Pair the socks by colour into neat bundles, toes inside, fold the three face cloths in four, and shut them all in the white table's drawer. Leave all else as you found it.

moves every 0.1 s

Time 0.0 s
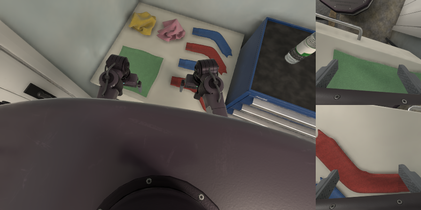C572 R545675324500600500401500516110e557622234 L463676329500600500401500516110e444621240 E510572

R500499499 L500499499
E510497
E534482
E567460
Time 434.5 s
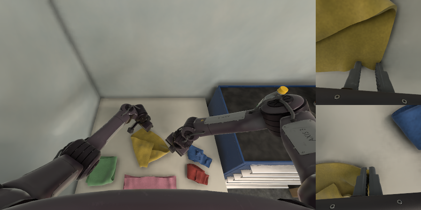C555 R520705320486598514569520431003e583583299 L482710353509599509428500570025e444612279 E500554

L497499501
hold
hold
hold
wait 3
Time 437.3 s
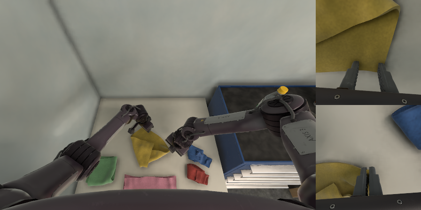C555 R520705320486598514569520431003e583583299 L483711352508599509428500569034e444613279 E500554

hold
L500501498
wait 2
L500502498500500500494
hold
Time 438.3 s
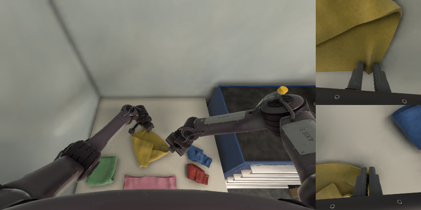C555 R520705320486598514569520431003e583583299 L484711352509599509428500569018e444613279 E500554

L502502495500500500496
L502502495
L502502495500500500496
L502502494
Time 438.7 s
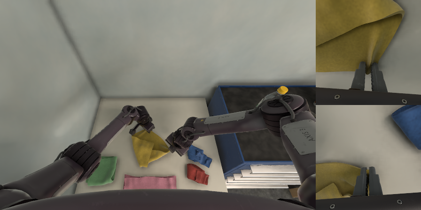C555 R520705320486598514569520431003e583583299 L484711351508599509428500569010e444613278 E500554

L502502495500500500497
L501502495
L501502495
hold
hold
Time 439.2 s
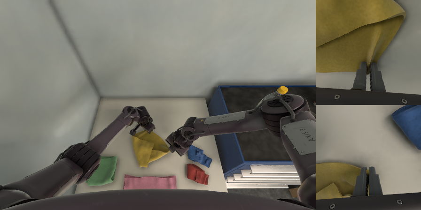C555 R520705320486598514569520431003e583583299 L485711351508599510427499569006e444614277 E500554

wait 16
L500501496
hold
L500502497
hold
hold
hold
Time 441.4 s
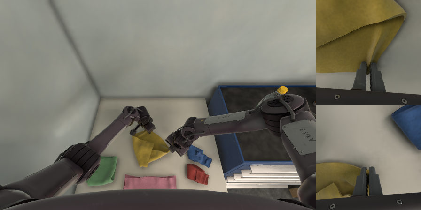C555 R520705320486598514569520431003e583583299 L485711351508599509427499569006e444614277 E500554

hold
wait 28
R499492499504497499500 L498488496500497503500
R499483499507495498500 L496474495501494505500
R500479499508494498500 L494468495503492504500
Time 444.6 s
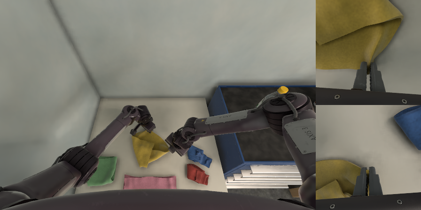C555 R520701320486597518572523435003e584581299 L484705349504599510425496566006e441616273 E500554

R500478499507492498500 L493468493504491503500
R499476501506491498500 L492469491504490501500
R499475503505491498500 L491471490504490499500
R499474504505490498500 L489471489504490498500
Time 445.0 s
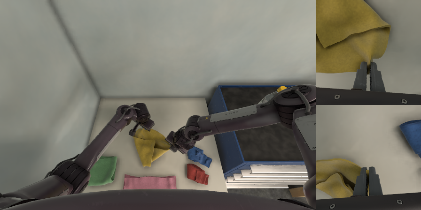C555 R520691321486596526580526447003e588574301 L481692346500599517416491554006e436620264 E500554

R500473505505490498500e512489498 L488471488505490498500
R500473505504491498500 L488471490505490498500
R499473505504491498500 L490471493504490498500
R498472508505490498500 L491471497504490498500
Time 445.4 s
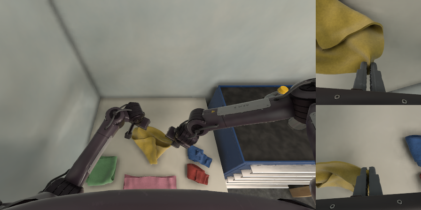C555 R520679324485594530588527461003e592568300 L476679343501597524409491540006e434624254 E500554

R499472511505490497500 L491472498504490497500
R499472514504491497500 L492472499505490497500
R497471515504491497500 L493471499505491497500
R497471516504491497500 L493471499504491498500
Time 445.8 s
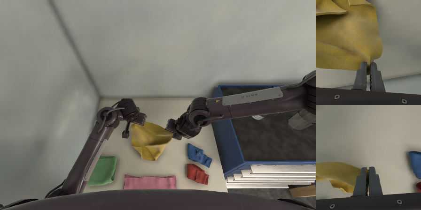C555 R519666330484593534594525476003e594560301 L473666342501595531403493525005e436625247 E500554

R498472517504491497500e498479503 L494472499504490498500
R499472518504492497500 L495473501504491497500
R498473518504493497500 L496473502504493497500
R498473518504494498500 L497474504503494498500
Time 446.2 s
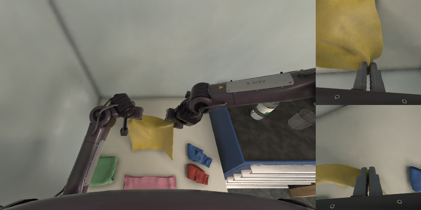C555 R518654338484591538597522489003e594552302 L471655343501593536401496512005e439626244 E500554

R499473518503495498500 L498474507503495498500
R499474519503496498500 L499474510503495498500
R499475519503496498500 L499474512503495499500
R499475519503495498500 L498474515504496499500
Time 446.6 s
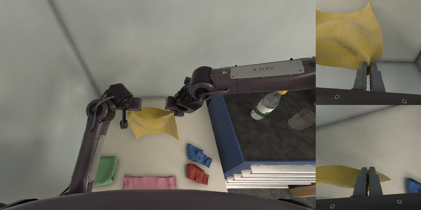C555 R518643347483590541598520496003e594546301 L470644348500592540400498504005e444625248 E500554

R498476519504495498500 L498477515504496498500
R499486511 L500486508
L500495501
R500499499
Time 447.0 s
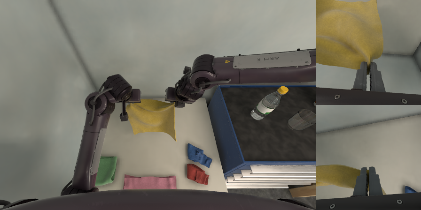C555 R518637352483589543598518501003e594542301 L470637352500590543400500501005e446625252 E500554

hold
hold
hold
hold
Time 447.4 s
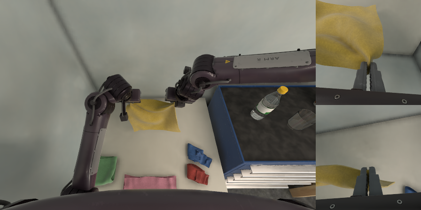C555 R518637352483589543598518501003e594543301 L470637352500590543400500501005e446625252 E500554

hold
hold
hold
hold
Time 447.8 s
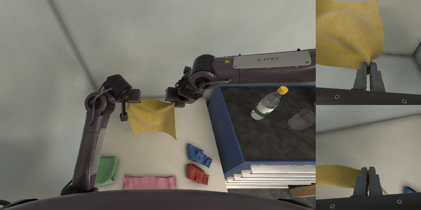C555 R518637352483589543598518501003e594543301 L470637352500590543400500501005e446625252 E500554

hold
hold
hold
hold
